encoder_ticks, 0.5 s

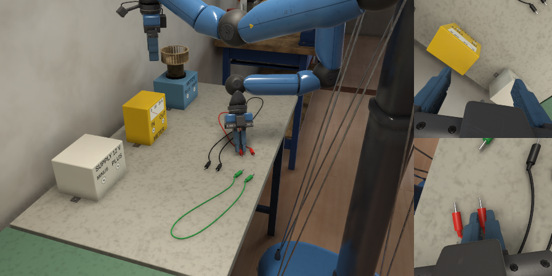R joints -4 -12 103 29 -93 -95, 337 -89 18, -8 48 -87, 98 17 0, 12. L joints -32 62 55 0 -115 -136, 625 -125 355, 2 -1 -100, -21 98 -2, 94. Torso joints 804. Base. Camera 400 1096 733, 4 -87 -49, -100 -4 -1
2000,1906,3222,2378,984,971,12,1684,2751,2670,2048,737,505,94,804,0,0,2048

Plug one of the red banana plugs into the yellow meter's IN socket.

2001,1904,3311,2383,908,1013,0,1684,2751,2670,2048,738,505,94,804,0,0,2048
